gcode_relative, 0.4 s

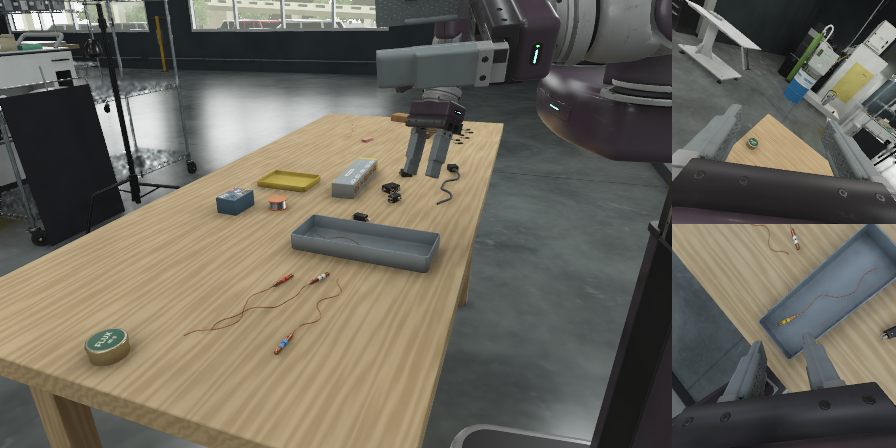R 341 -18 170, 18 38 -91, 76 -64 -12, 44. L 362 400 414, 99 12 -7, 14 -90 40, 94. Base. Camera 315 827 431, 20 -89 -41, -98 -21 -2

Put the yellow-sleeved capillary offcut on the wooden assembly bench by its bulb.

T1 G91 G1 X-1.1 Y8.6 Z-12.0 A-4.8 B0.2 C-11.3 S43.5
T2 G91 G1 X-0.2 Y0.6 Z-0.1
